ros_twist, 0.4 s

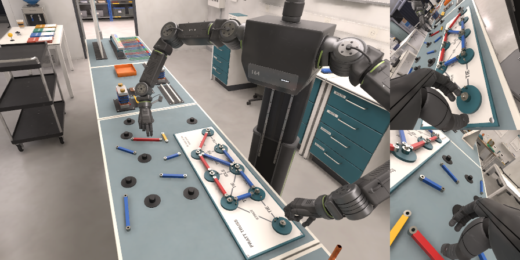R 341 -459 65, 0 1 -100, 66 75 0, 30, tips 13 18 105, 19 60 106, 5 60 106, -9 34 56, -18 33 50. L 382 278 80, 0 0 -100, 3 100 0, 30, tips 13 -18 104, 20 -61 106, 5 -61 106, -8 -34 56, -18 -33 50. Base. Camera 980 321 737, -66 -51 -55, -63 77 3

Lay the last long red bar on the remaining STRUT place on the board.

right_twist: {linear: {x: 0.005, y: -0.043, z: -0.046}, angular: {x: 0.01, y: 0.01, z: -0.25}}
right_gripper: {position: 0.030}
right_thumb: {thumb_x: 0.000, thumb_y: 0.000, thumb_z: 0.000}
right_index: {index_x: 0.000, index_y: 0.000, index_z: 0.000}
right_middle: {middle_x: 0.000, middle_y: 0.000, middle_z: 0.000}
right_ring: {ring_x: 0.000, ring_y: 0.000, ring_z: 0.000}
right_little: {little_x: 0.000, little_y: 0.000, little_z: 0.000}
left_twist: {linear: {x: 0.000, y: 0.000, z: 0.000}, angular: {x: 0.00, y: 0.00, z: 0.00}}
left_gripper: {position: 0.030}
left_thumb: {thumb_x: 0.000, thumb_y: 0.000, thumb_z: 0.000}
left_index: {index_x: 0.000, index_y: 0.000, index_z: 0.000}
left_middle: {middle_x: 0.000, middle_y: 0.000, middle_z: 0.000}
left_ring: {ring_x: 0.000, ring_y: 0.000, ring_z: 0.000}
left_little: {little_x: 0.000, little_y: 0.000, little_z: 0.000}
cmd_vel: {linear: {x: 0.000, y: 0.000}, angular: {z: 0.000}}
